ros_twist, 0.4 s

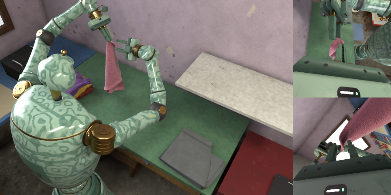R 548 48 464, 1 99 -12, -51 -10 -86, 33. L 531 94 495, -12 -66 -74, -98 18 0, 3. Base. Camera -350 -753 1296, 57 39 -72, 56 -83 0

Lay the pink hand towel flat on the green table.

right_twist: {linear: {x: -0.002, y: 0.011, z: -0.004}, angular: {x: 0.00, y: -0.02, z: 0.01}}
right_gripper: {position: 0.030}
left_twist: {linear: {x: 0.000, y: 0.000, z: 0.000}, angular: {x: 0.00, y: 0.00, z: 0.00}}
left_gripper: {position: 0.001}
cmd_vel: {linear: {x: 0.000, y: 0.000}, angular: {z: 0.000}}
